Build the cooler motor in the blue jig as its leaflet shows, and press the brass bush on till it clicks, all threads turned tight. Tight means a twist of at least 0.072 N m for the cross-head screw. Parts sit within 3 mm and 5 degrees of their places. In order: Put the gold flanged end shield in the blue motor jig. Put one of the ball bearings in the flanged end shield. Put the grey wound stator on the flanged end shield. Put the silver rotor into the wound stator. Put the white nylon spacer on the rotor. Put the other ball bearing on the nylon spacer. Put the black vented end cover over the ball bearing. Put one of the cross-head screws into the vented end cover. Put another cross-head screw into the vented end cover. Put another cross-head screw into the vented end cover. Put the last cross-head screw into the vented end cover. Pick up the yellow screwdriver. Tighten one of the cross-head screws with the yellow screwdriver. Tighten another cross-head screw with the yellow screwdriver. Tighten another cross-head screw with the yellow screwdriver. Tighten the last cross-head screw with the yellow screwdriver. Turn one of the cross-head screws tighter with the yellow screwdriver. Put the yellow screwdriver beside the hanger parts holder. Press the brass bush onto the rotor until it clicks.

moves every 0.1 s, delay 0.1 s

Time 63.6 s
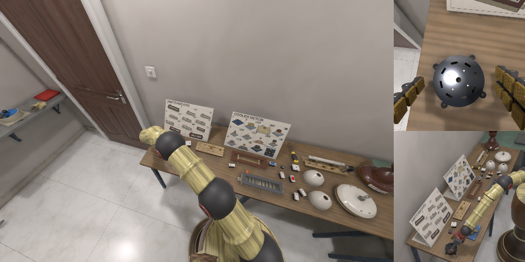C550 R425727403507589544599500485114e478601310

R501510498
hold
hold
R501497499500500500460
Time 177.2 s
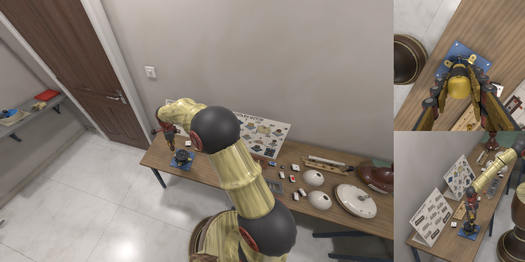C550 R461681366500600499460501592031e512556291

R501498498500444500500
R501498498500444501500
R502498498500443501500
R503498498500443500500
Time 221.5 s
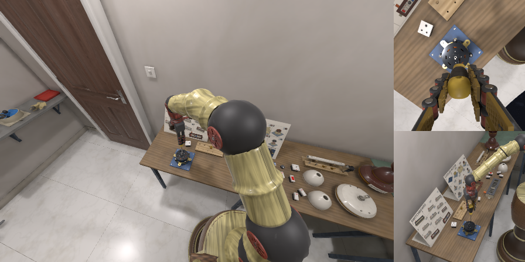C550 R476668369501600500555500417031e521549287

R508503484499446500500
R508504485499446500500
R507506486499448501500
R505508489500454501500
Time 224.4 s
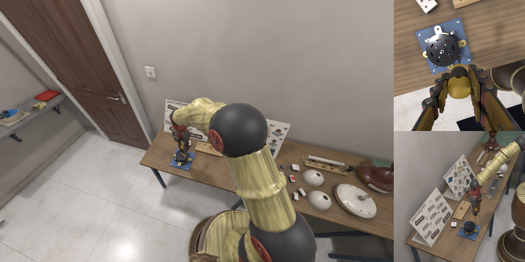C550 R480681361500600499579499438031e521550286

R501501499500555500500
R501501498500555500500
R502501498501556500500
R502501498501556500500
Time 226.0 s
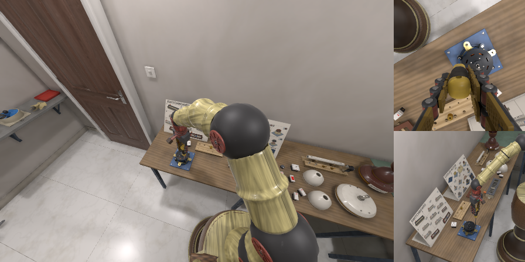C550 R480681360499600500436500577031e522550285

R501501499501556499500
R501501499501556500500
R501501499501555500500
R501501499501555499500
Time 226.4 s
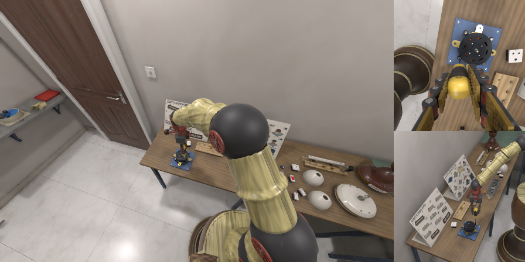C550 R479681360500600500514500599031e521550285

R501501499500552499500
R501501499500532500500
R501501498501511500500
R501501498501502500500
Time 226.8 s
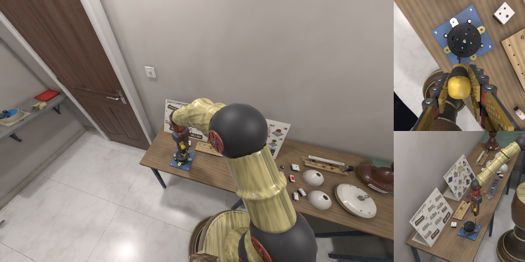C550 R479681361500600500573500568031e521550286

hold
R502500499
R502498499500496500500
R501495498500489500500
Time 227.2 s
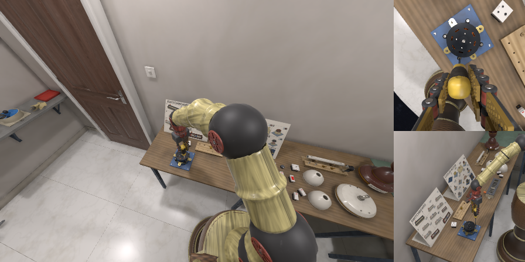C550 R479681361500600500574500567031e521550286

R501495498501471500500
R502496497501453500500
R502498497500445500500
R502498498499444501500
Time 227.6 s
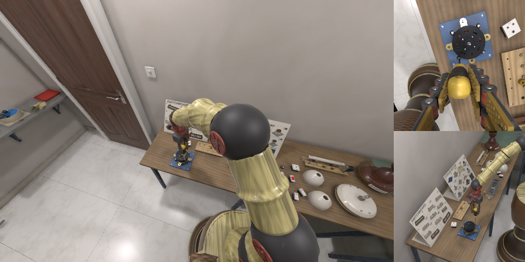C550 R479680360500600501540499592031e522549284

R501498499499443501500
R502498499500443500500
R502498499501444500500
R502498499500444501500
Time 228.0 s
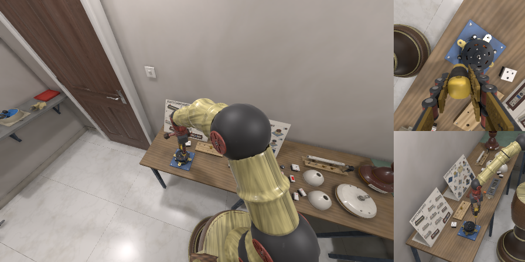C550 R480681360500600500457500590031e522549284

R502498499500443500500
R502498499500443500500
R501498499500443500500
R501498500500443500500
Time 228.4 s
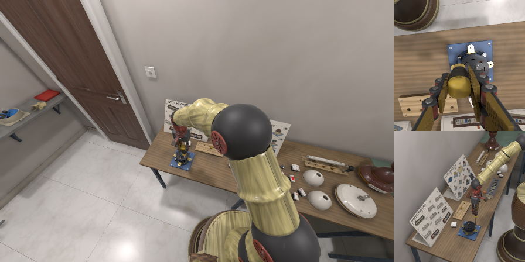C550 R480680360499600500403499526031e522549284

R502498500500443501500
R502498500500443501500
R502498500500443500500
R501498499500443500500
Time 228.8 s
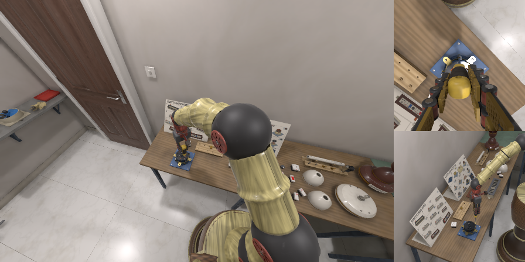C550 R480680360499600499418499443031e522549285

R500498499500443500500
R500498500501443501500
R500498500501444501500
R501498499500444500500
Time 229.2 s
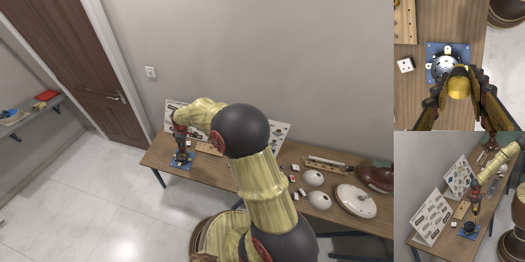C550 R480681361500600499491499400031e522550285

R500498499500443500500
R500498499500447501500
R500500499500467501500
R501502499
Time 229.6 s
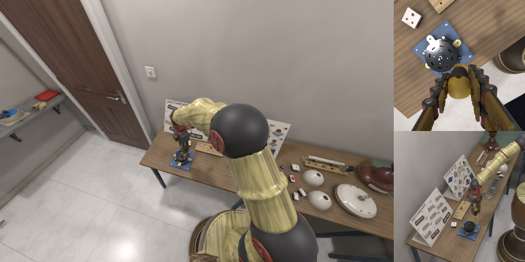C550 R480681361500600499568499426031e522550285

hold
hold
R501501498501524500500
R501501498501549500500
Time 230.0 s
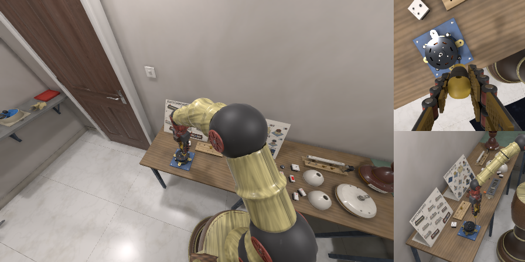C550 R480681361500600499575499434031e521550286

R502501499500558500500
R502501499500558501500
R502501498500559500500
R502501498501559500500
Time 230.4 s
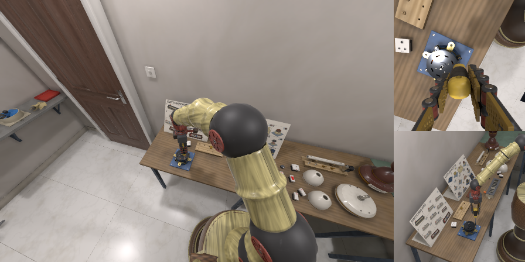C550 R480681361500600499506499400030e521550286

R501501498501559500500
R501501498501559500500
R501501498501559500500
R502501498501559501500
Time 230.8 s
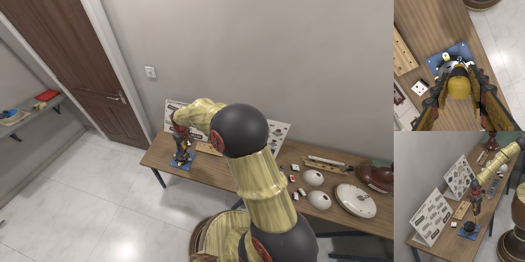C550 R480681361500600499427499432030e521550286

R502501498501559500500
R501501498501559500500
R501501498501558500500
R501501498501558500500
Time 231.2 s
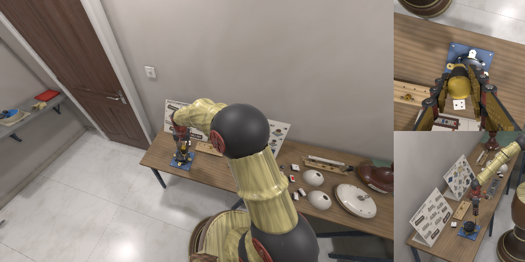C550 R480681360499600499401499514031e522550286

R501501498501559500500
R500501498501559500500
R500501499501559500500
R500501499500559500500
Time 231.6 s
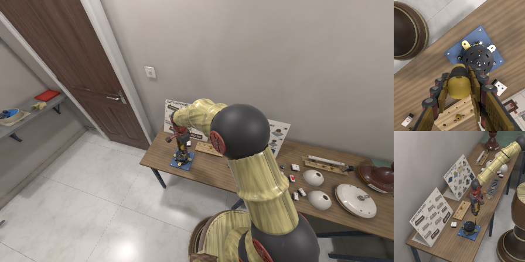C550 R480681360500600500447500585031e521550285

R501501499500559500500
R501501499501559500500
R501501499501559500500
R501500499501554500500
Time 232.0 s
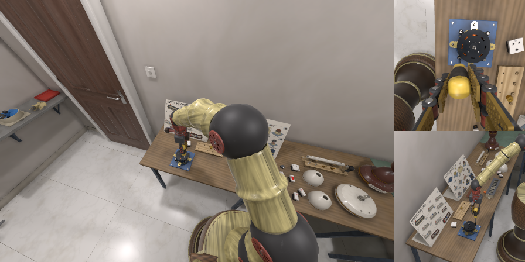C550 R479681360500600500531500595031e521550285

R501498499501531500500
R501495498500502500500
R501495498500473500500
R501497497501453500500
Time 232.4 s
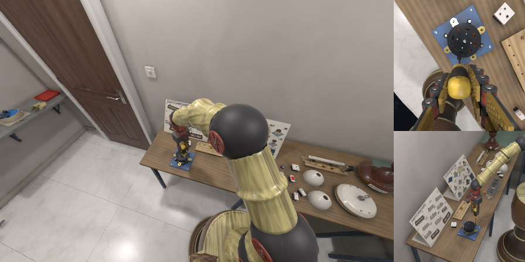C550 R479681360500600500569500572031e521550285

R502498497500445500500
R502498498500444500500
R502498499500444501500
R502499498500443501500
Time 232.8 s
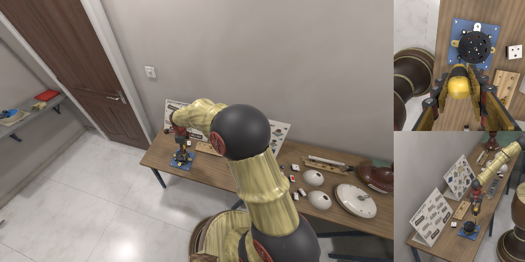C550 R479680360500600501499499600031e522549284

R502498499500443500500
R502498499500443500500
R501498499500443500500
R502498499500443500500
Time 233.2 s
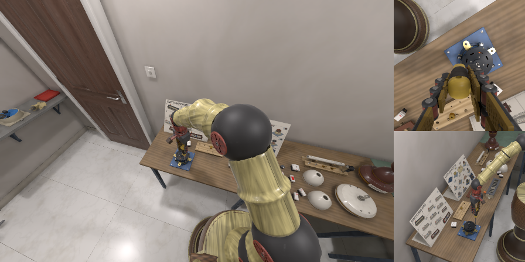C550 R480681360499600501423499564031e522549284

R502498500500443500500
R502498500500443500500
R501498499500444500500
R501498499500444500500
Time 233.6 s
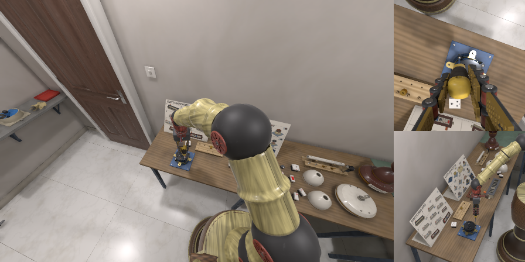C550 R480681360499600500402499482031e522550284

R501498500500443501500
R501498500500443501500
R501498500500443500500
R501498499501443500500
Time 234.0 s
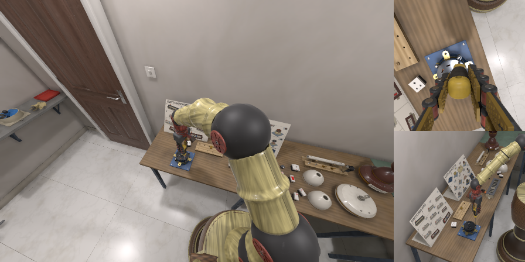C550 R480681360499600499449499414031e522550285

R500498499501443500500
R500498499500443500500
R500498499500443500500
R500498500500447501500
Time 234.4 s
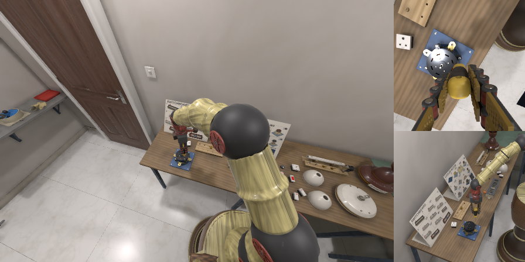C550 R480681361500600499533499406030e522550285

R501500499500467501500
R501502499
hold
hold
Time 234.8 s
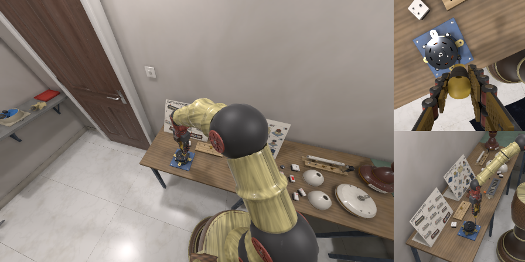C550 R480681361500600499575499434030e521550286

R501501499501524500500
R502501498501549500500
R502501498501558500500
R502501499500558500500
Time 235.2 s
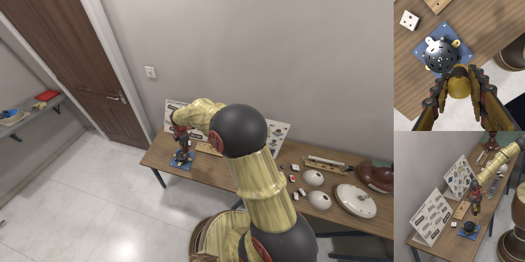C550 R480681361500600499547499412030e521550286

R502501499500559500500
R502501498501559500500
R502501498501559500500
R501501498501559500500
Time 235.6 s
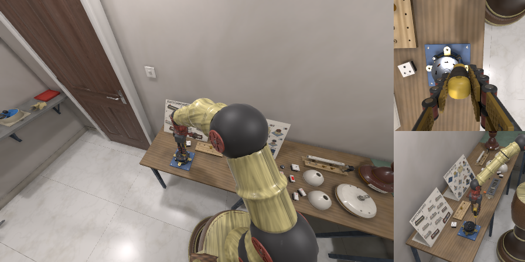C550 R480681361500600499463499407030e521550286

R501501498501559500500
R501501498501559500500
R501501498501559500500
R501501498501558500500
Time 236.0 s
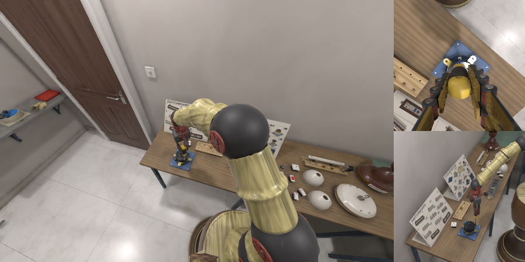C550 R480681361500600499408499460030e522550286

R501501498501558500500
R501501498501559500500
R501501498501559500500
R501501498501559500500
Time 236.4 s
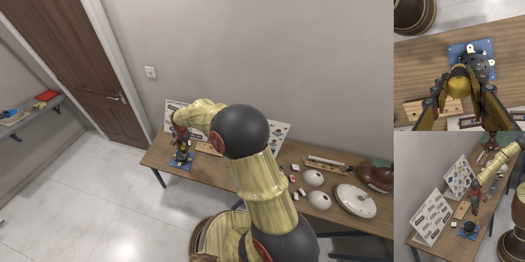C550 R480681360500600500416500554030e521550285

R501501498501559500500
R500501499501559500500
R500501499500559500500
R501501499500559500500
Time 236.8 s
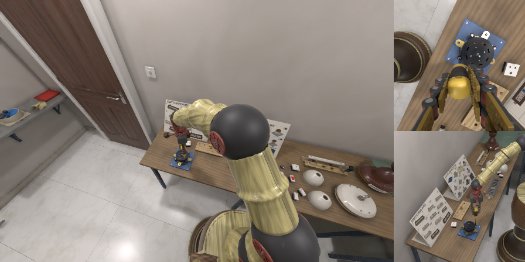C550 R479681360500600500488500599031e521550285

R501501499501559500500
R501500499501554500500
R501498499500530500500
R501496499500502500500
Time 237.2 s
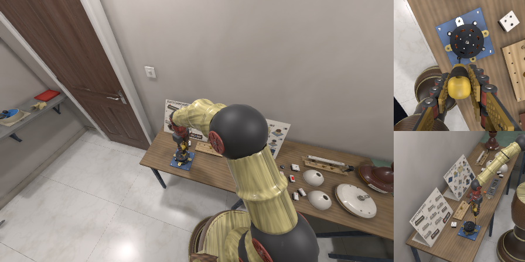C550 R479681361500600500567500574031e521550285

R501495498500474500500
R501496497501453500500
R502497497501445501500
R502498497500443501500
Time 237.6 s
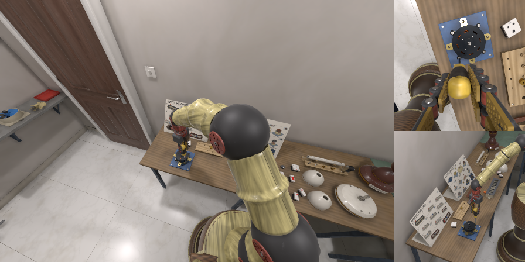C550 R479681360500600500550500587031e522550284

R502498499500443500500
R502499499500444500500
R501499499500444500500
R502498499500443500500
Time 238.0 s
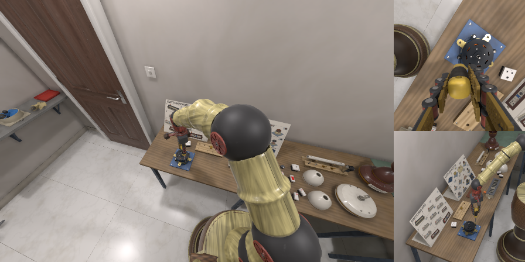C550 R480681360500600501457499590030e522550284

R502497499500443500500
R502498499500443500500
R502498499500443500500
R502498500500443500500
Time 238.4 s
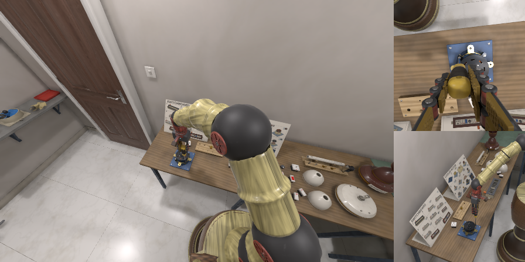C550 R480681360499600500403499526030e522550284

R501498500500443501500
R501498499500443501500
R502498499500443500500
R501498500500443500500
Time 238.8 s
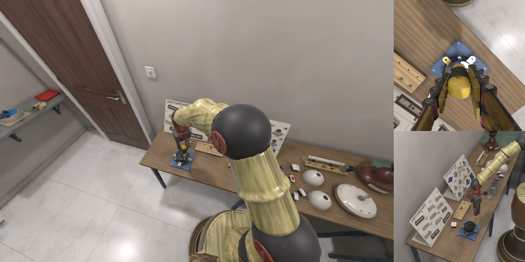C550 R480681360499600500418499443030e522550285

R500498500500443500500
R501498500501444500500
R501498500501444501500
R500498499500443501500
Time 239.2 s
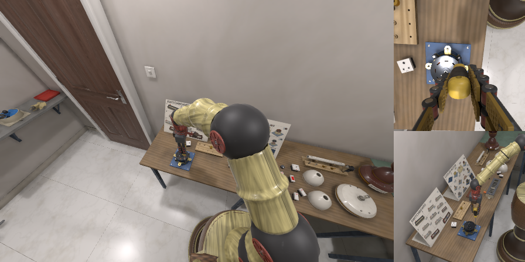C550 R480681361500600499490499400030e522550285

R500498499500443500500
R500498499500447500500
R500500499500467501500
R500502499501488501500
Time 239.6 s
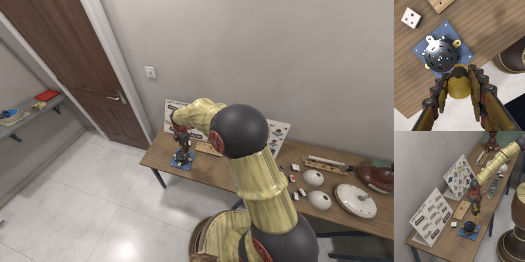C550 R480681361500600499568499426030e521550285

Re494497509
R501501499
Re495498508
hold
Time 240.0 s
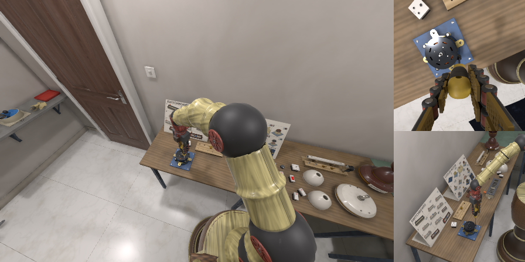C550 R480681361500600499575499434030e521550286

hold
R501501498501525500500
R502501498501550500500
R502501498501558500500
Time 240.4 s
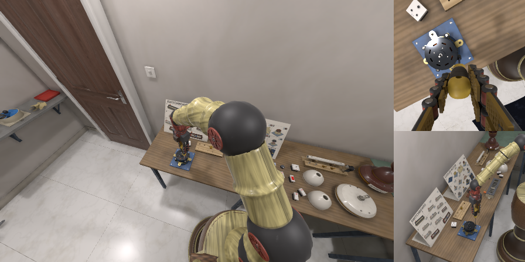C550 R480681361501600499565499424030e521550287

R502501499501559500500
R502501498501559500500
R502501498501559500500
R502501498501559500500
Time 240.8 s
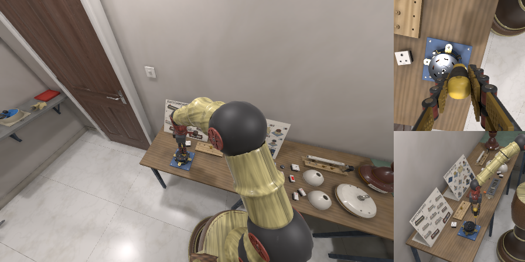C550 R480681361500600499484499401030e521550287

R502501498501559500500
R502501498501559500500
R502501498501559500500
R501501498501559500500
